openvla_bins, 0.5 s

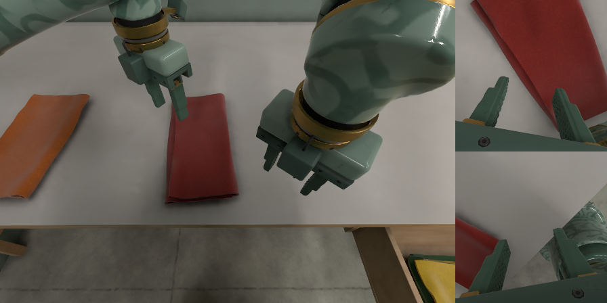R 90 34 307, -2 51 86, 79 53 -30, 53. L -108 -85 389, 4 60 80, 79 47 -39, 53. Base. Head 0 54. Camera 1164, 0 -58 -81

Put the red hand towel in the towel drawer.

94 140 126 125 154 181 122 130 98 158 118 167 171 123 128 128 128 128 128
